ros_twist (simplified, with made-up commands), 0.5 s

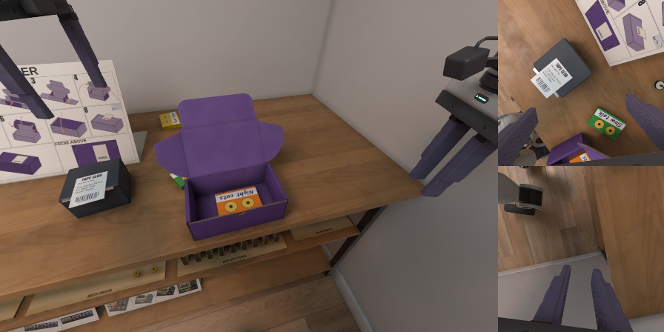R 416 -283 162, 0 0 -100, 100 0 0, 30. L 481 380 265, 0 0 -100, 100 -1 0, 128. Base. Head 6 43. Camera 153 9 416, 73 7 -68, 10 -99 0

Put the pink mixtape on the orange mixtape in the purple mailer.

right_twist: {linear: {x: 0.001, y: 0.000, z: 0.000}, angular: {x: 0.00, y: 0.00, z: 0.00}}
right_gripper: {position: 0.030}
left_twist: {linear: {x: 0.001, y: 0.000, z: -0.001}, angular: {x: 0.00, y: 0.00, z: 0.00}}
left_gripper: {position: 0.128}
cmd_vel: {linear: {x: 0.083, y: -0.012}, angular: {z: -0.552}}
head: {pan: 0.00, tilt: 0.00}
